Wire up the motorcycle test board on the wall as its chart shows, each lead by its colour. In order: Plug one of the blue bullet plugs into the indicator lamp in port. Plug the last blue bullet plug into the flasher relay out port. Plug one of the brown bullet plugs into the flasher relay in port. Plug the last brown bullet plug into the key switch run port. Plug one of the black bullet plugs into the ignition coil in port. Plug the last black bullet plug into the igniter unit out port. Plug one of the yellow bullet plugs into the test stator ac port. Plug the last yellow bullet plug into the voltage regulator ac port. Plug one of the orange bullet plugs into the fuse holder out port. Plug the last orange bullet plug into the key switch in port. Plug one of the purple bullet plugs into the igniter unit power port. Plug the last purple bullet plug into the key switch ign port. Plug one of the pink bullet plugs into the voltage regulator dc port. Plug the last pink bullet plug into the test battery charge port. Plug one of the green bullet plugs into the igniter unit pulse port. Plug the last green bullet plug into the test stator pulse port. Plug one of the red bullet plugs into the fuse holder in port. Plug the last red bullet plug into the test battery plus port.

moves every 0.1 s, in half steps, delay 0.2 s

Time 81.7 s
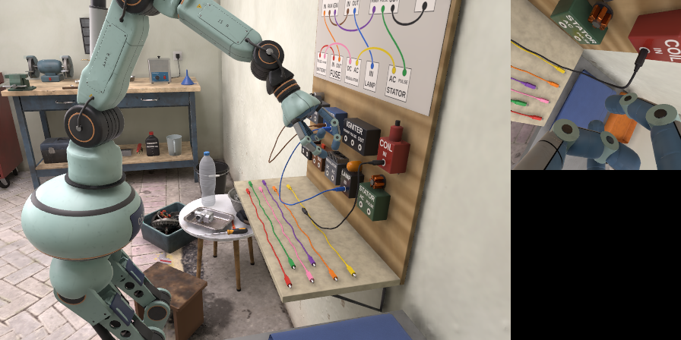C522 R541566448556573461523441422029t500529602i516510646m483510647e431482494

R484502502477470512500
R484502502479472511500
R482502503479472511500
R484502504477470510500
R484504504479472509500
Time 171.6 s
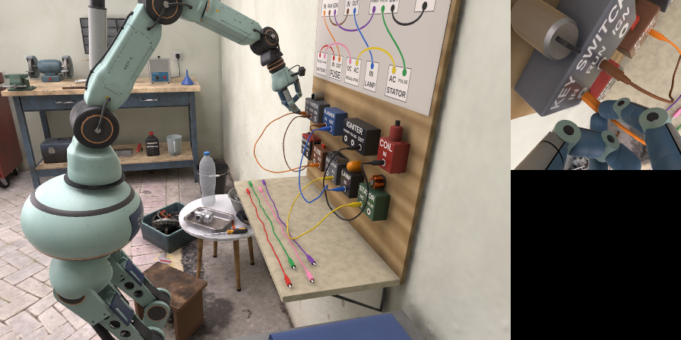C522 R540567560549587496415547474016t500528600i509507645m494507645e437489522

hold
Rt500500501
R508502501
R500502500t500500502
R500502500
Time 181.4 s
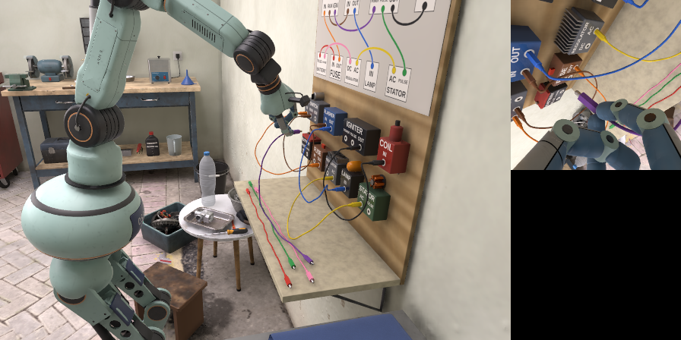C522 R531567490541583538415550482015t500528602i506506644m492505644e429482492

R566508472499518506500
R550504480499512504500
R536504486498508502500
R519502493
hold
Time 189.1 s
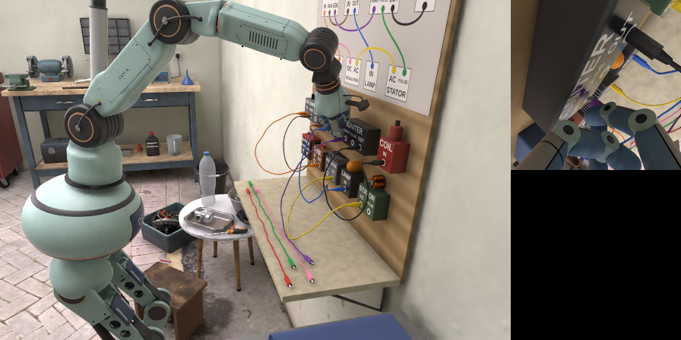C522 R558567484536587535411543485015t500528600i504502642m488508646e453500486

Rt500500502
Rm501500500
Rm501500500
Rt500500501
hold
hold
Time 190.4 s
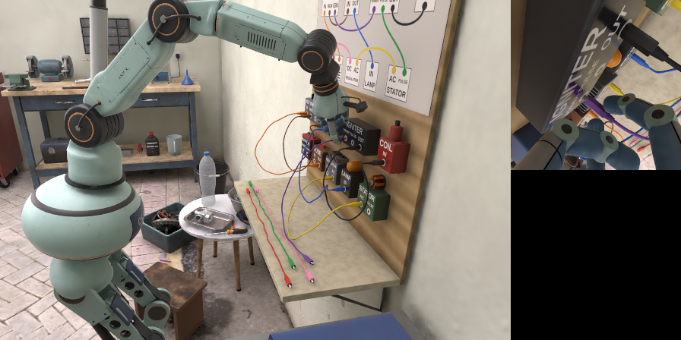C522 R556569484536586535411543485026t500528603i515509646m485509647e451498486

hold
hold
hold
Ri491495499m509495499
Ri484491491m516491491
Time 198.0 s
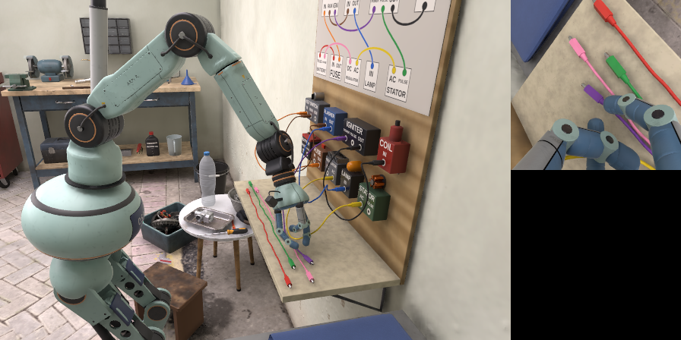C522 R532627445528583451460556573026t500528603i515509647m485508647e461507489

R504506489
R509516480498500498500
R512524486
R514526498500498500500
R510522502500498502500
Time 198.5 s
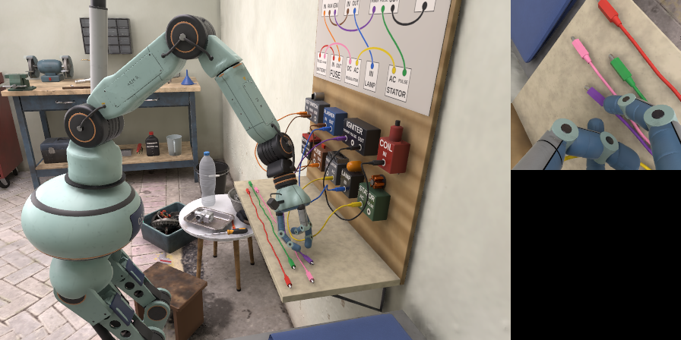C522 R533629442529582451461557572026t500528603i515509647m485508647e463510487

R504520501
R502512502
hold
Ri500504502m499504501
Ri501506502m498506501
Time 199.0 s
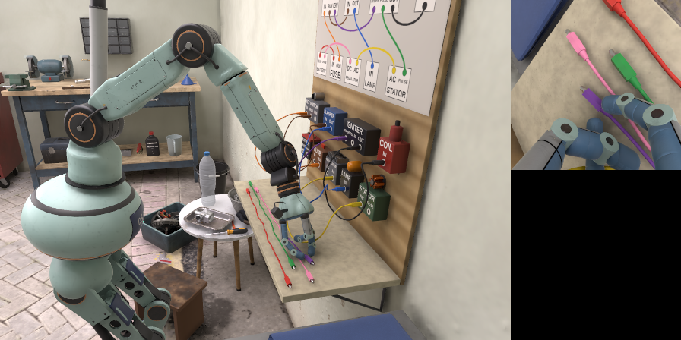C522 R535633443528582451460557572024t500528603i515506646m486506646e465513487

Ri491499500m509499499
Ri483494491m517494491
Ri484495491m516493492
Ri491498494m509497494
Ri491501496m507500497
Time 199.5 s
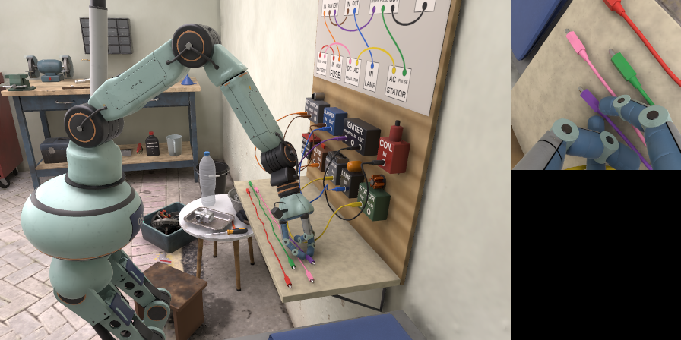C522 R535633443528582451459557572014t500528603i507504644m493504644e465513487

Rm507501497
Rt500500499i491500496
hold
hold
hold
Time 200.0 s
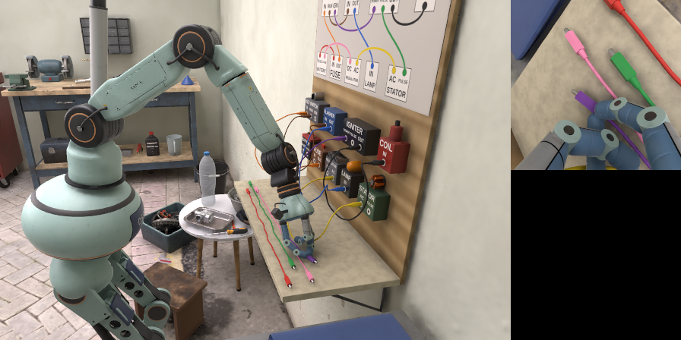C522 R535633443528582451459557572014t500528602i507504643m493504643e465513487

R496484499
R490466498500500498500
R469456495
R449452496502502500500
R442446517506494499500
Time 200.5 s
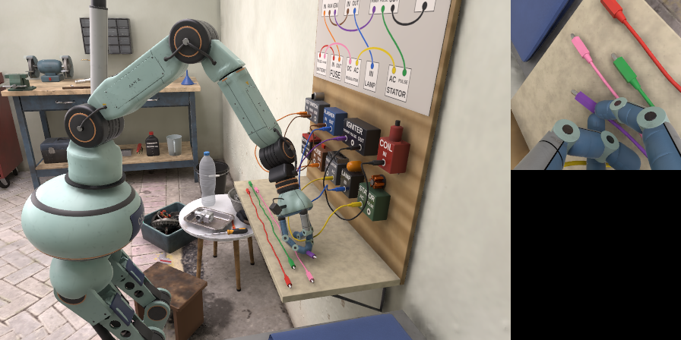C522 R532627442529582451460557572014t500528602i507504643m493504643e461508487

R444442545509482495500
R453446564513476492500
R461448573515472492500
R465450576517470491500
R467452576519470491500
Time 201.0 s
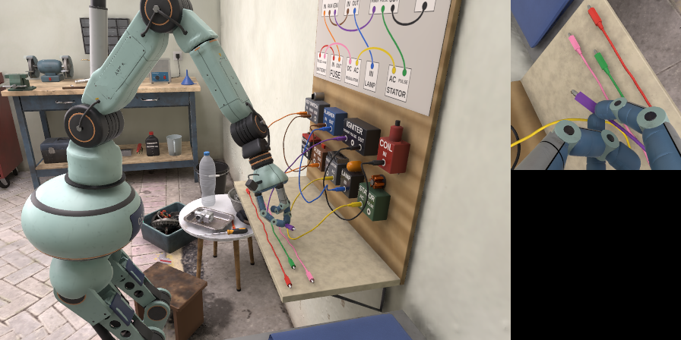C522 R519612455541584464451553569014t500528602i507504643m493504643e443490491

R470450580519470493500
R474452579517470493500
R482452582519468493500
R488452583519466495500
R498454581516466498500
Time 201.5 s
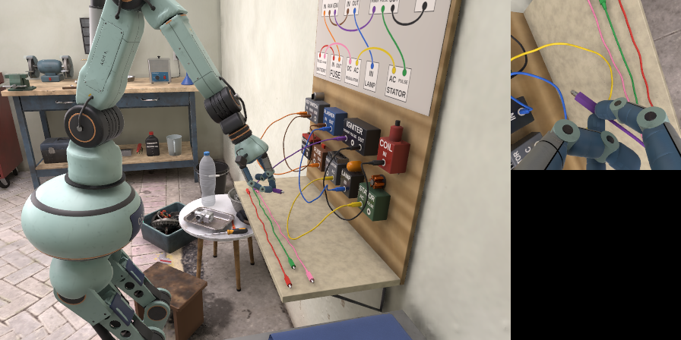C522 R512598477554584491437547562014t500528602i507504643m493504643e424479496

R508452580514466498500
R518452580514464498500
R525452581512462498500
R533454582508462501500
R538456579507464503500
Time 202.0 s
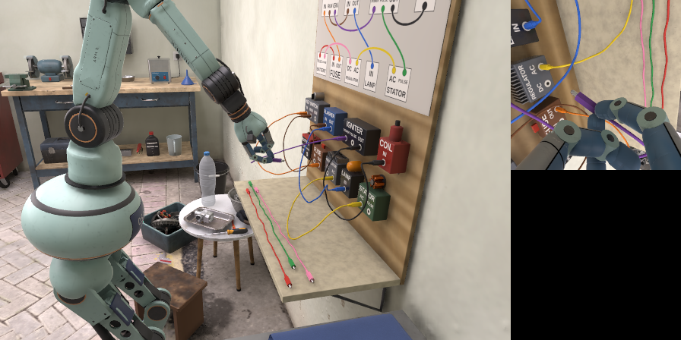C522 R515586500554582519421543544014t500528602i507504643m493504643e416476499

R544460578505464503500
R549460582503462504500
R549462580499464504500
R550464577497464505500
R547468570494468503500
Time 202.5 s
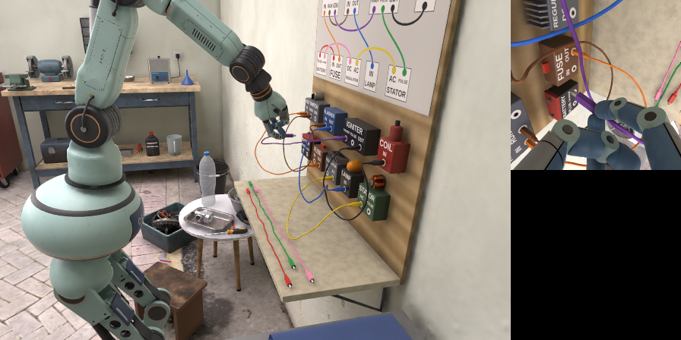C522 R526575522541584536409538515014t500528602i507504643m493504643e424479501

R539476557494476501500
R529482544496482501500
R521486531496488501500
R512492514
R503498506
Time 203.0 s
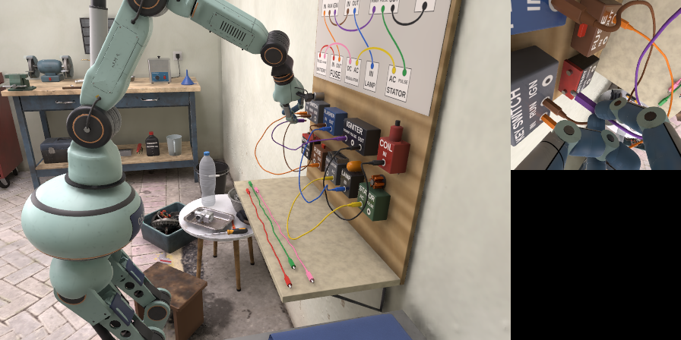C522 R535568536531587539407536493014t500528602i507504643m493504643e434484504

hold
hold
R507500503
R515502506502502500500
R519502505500504500500
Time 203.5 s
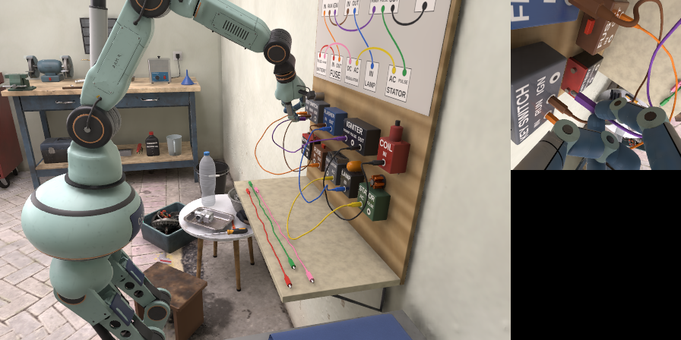C522 R536568537531587539407537493014t500528602i507504643m493504643e435485505

R519502505500504500500
R517500504
R515500504
R512500502
R512498502
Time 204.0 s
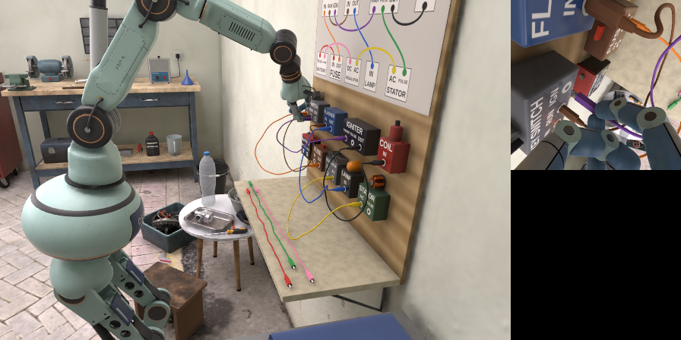C522 R541568538532586539407536495014t500528602i507504643m493504643e439487505

R512496502
R512498502
hold
hold
hold
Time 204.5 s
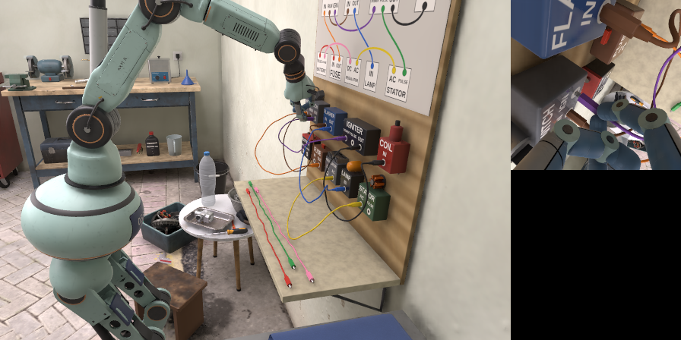C522 R543568539532587539407536495017t500528602i507507644m493508644e441488506

Ri491492494m509491494
Rt500500499i487489490m513489490
Rt500499498
Ri486491490m514492490
Ri486493491
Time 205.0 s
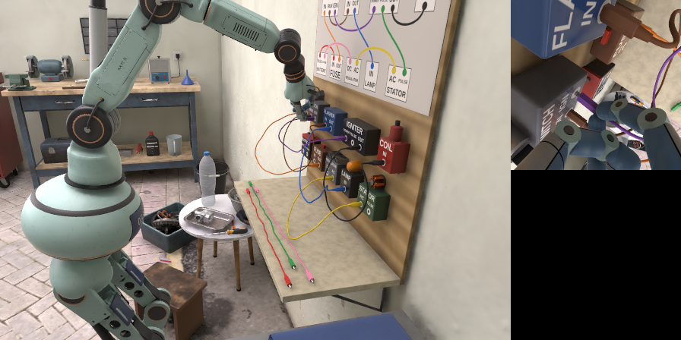C522 R543568538532587539407536495014t500528601i507504643m492504643e441488506

Rm513494491
Rt500501501
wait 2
R512500502
R519500503
R521500505
R523500507
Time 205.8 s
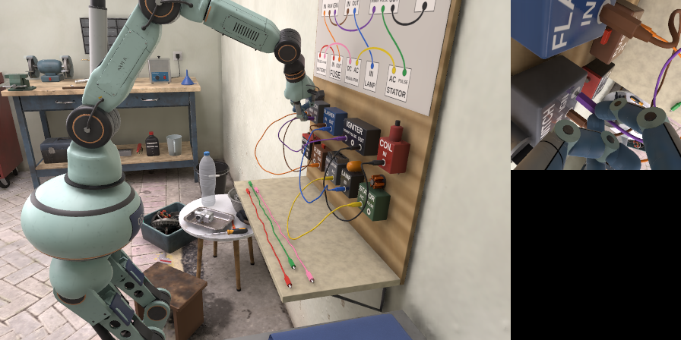C522 R543568538531587539407536495015t500528601i506505643m492505643e441489506

R523500507
R521500505
hold
R515502504
R507502503
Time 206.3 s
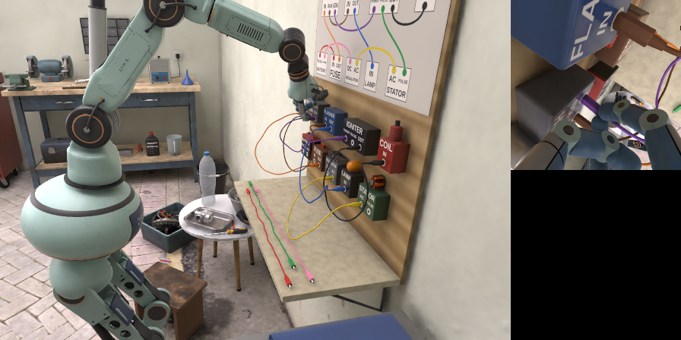C522 R546567539531587539407535495019t500529601i507509644m492510644e444490506

R498504502
R498502502
hold
hold
hold
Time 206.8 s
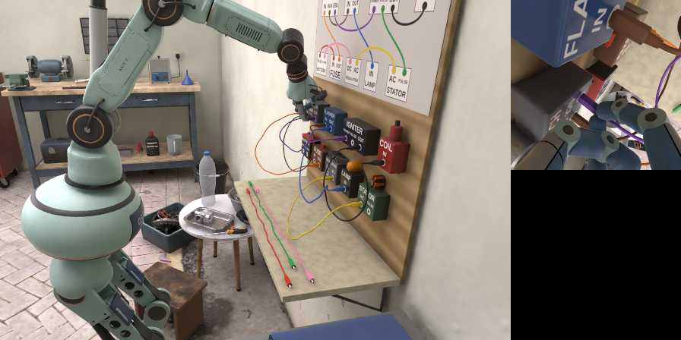C522 R545568539531587539407536495015t500528601i507505644m492506643e442489506

Rt500499499i507504499m493504499
hold
Ri507504499m493504499
Rt500500501i509505501m492505501
Ri504502503m497501503
Rt500501502i501500503m499499503
